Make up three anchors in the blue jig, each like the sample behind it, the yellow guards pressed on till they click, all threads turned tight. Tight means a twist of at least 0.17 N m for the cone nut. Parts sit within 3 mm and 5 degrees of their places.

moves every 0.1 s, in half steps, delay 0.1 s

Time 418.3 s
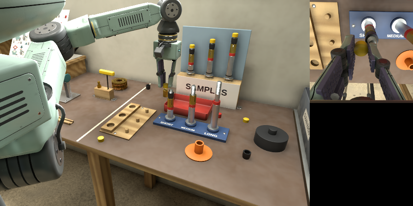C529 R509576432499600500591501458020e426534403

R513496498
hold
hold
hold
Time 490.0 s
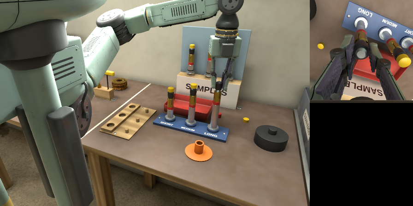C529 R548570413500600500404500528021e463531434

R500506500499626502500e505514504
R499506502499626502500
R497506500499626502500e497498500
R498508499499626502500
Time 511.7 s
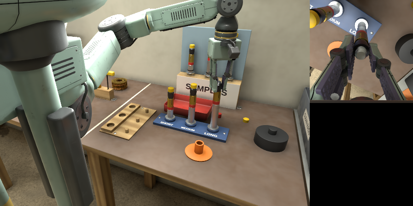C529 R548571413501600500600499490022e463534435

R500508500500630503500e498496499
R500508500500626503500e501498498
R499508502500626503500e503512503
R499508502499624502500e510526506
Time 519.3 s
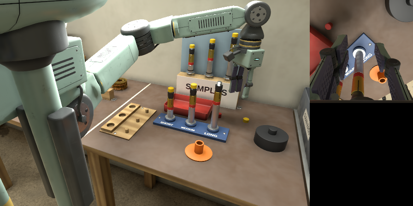C529 R573583421499600500544500410041e486539428

R559590548501418498500
R553582543501424498500
R544568535501438498500
R529546525503458497500
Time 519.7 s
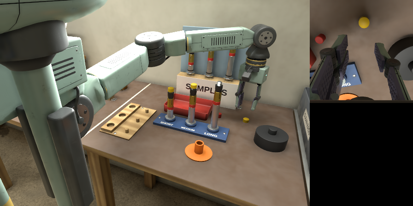C529 R584600430499600499584500446041e495547423

R514522512503480497500
hold
hold
R499522502500500500500
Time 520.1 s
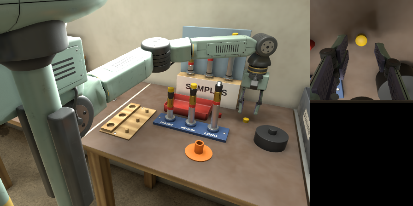C529 R586605432500600500590500457041e496549423

R499544502
R499552502
R500542500
R501524498
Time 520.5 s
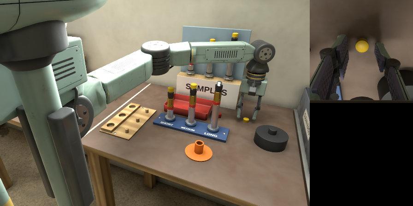C529 R586612432500600500591500458041e496553424

hold
hold
hold
R499500502502500501460
hold
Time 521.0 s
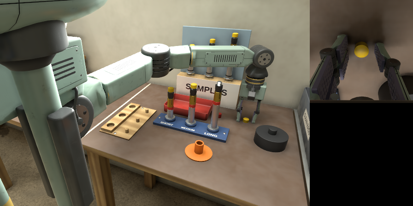C529 R586615432500600500591500457041e496554424

R500500500500500500500
hold
hold
hold
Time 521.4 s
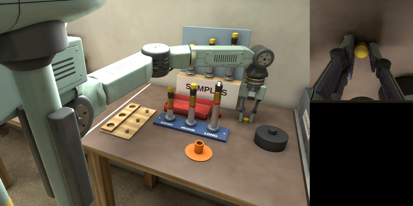C529 R586614432500600500591500457021e496554424

hold
hold
R498484499
R493454496
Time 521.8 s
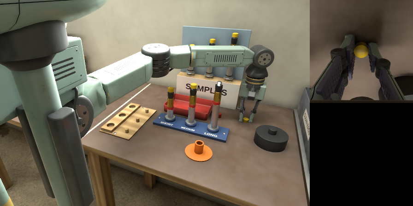C529 R586614432500600500591500457020e496553424

R482424493
R469404484
R454400476
R444400473
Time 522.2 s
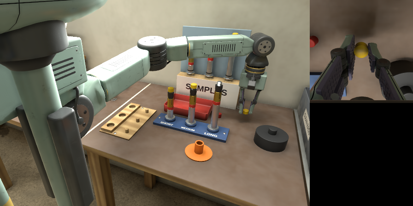C529 R583602431500600500591500457020e493547425

R443404472
R441404470
R441404470
R441404470
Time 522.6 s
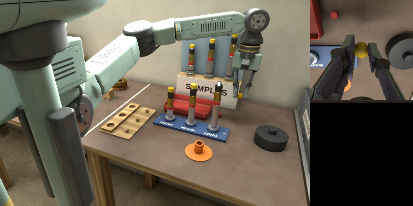C529 R570579424501600501591500457020e480533429

R438410468
R431416464
R428440464
R435474468
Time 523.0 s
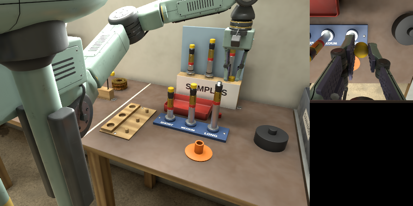C529 R557561417501600501590500457020e469524429

R453498478
R476504488
hold
hold
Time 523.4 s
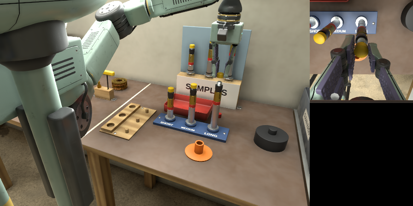C529 R549560413500600500591500458020e464524430

hold
hold
R502512501
R502524504
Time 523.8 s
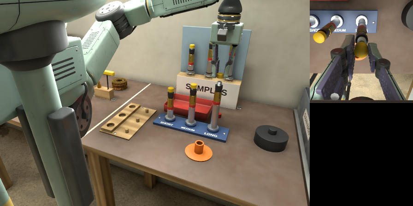C529 R549561413500600500590500457020e464524430

R502530504
R502524501e496506505
R501520498e496500502
R500518500e497504503
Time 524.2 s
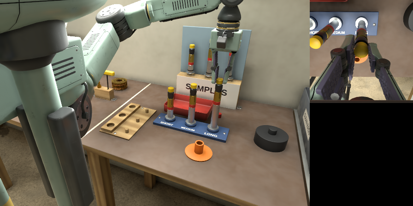C529 R549565414500600500591500457020e463525431

R502526501
R502530501
R500532503
hold
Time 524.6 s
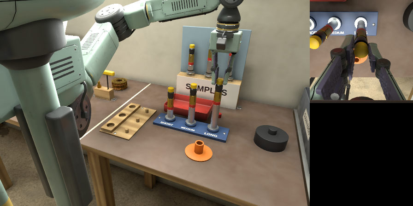C529 R549566413501600500590499457020e463526432

hold
hold
R500512503
R500500503
R500496503
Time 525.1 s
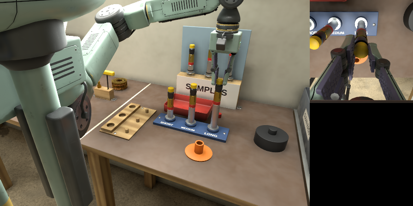C529 R549566414500600500590500457020e463526432

R502492501
R500492500
hold
hold
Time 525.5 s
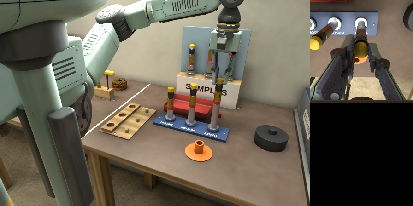C529 R549566414500600500591500457020e463526432

hold
R500498500
R500502500
R498504499
hold
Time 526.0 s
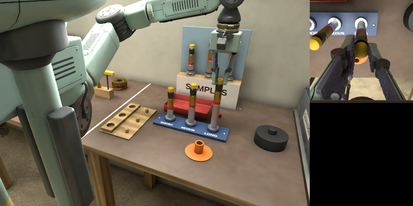C529 R549566414500600500591500457020e463526432

hold
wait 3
R499502502
hold
hold
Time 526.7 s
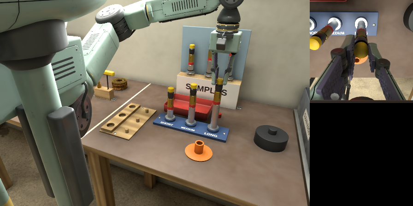C529 R549566414501600500590499457020e463526432

hold
R500502500502500501540
R500502500502500501540
R500500500500500500540
R500500500500500500540
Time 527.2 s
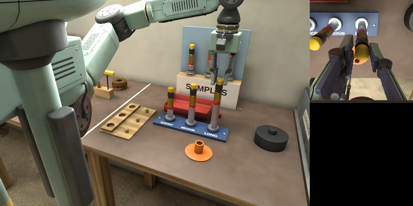C529 R549566414500600500590500457032e463526432

R500500500500500500534
hold
hold
hold
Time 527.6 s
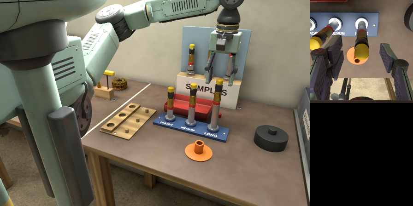C529 R549566414500600500590500457067e463526432

hold
hold
R500488500
R498468496
R490454478
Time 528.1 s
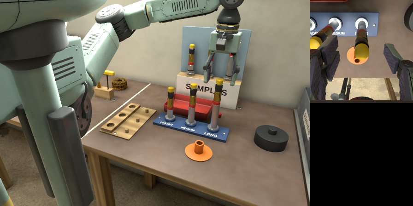C529 R549565414500600500590500457070e463525431

R478454452
R468464433
R463472423
R468480430
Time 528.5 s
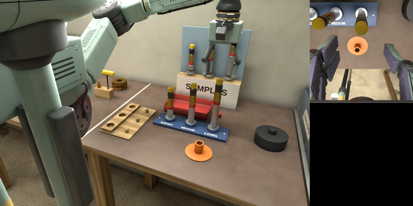C529 R544557404500600501590500457070e461520429

R473486445
R485492466
R493498483
hold
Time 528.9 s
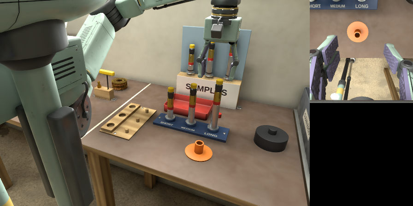C529 R539554394500600501590500457070e460517428

hold
hold
hold
hold
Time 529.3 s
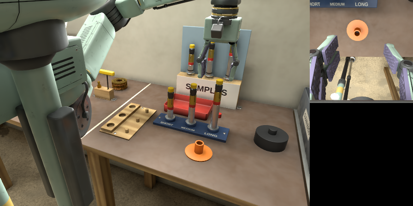C529 R539554393500600500590500457070e460518428

hold
hold
hold
hold
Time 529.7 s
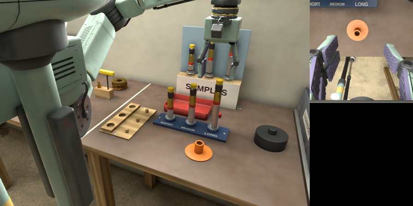C529 R540554393500600500590500457070e460518428

done
